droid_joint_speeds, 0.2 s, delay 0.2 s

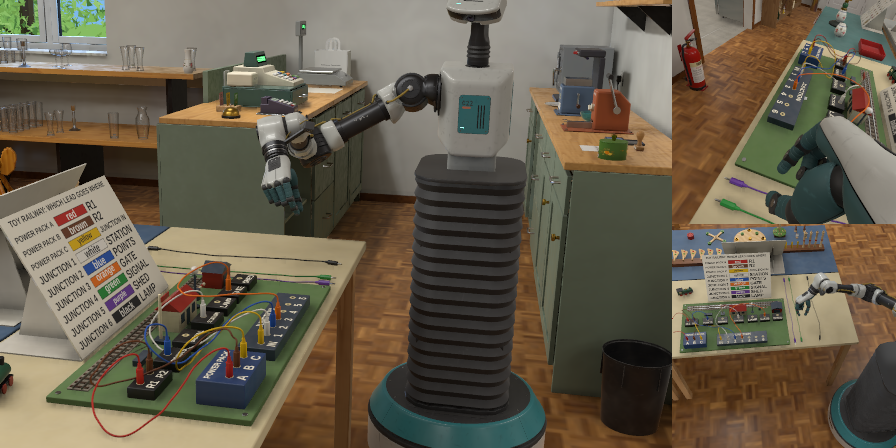R joints 22 58 101 75 -71 19, 519 -405 938, 0 42 -91, 100 0 0, 10, tips 15 29 124, 15 64 125, 6 44 75, -10 40 66, -21 39 59. Torso joints 294. Base. Camera 2356 42 1416, -95 -18 -26, -19 98 2

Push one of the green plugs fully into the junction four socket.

[-0.20, -0.35, 0.04, -0.36, 0.11, -0.05, 0.89, 0.000, 0.000, 0.000, 0.000, 0.000, 0.000, 0.000, 0.000, 0.000, 0.000, 0.000, 0.000, 0.000, 0.000, 0.000, 0.000, 0.000, 0.000, 0.00]
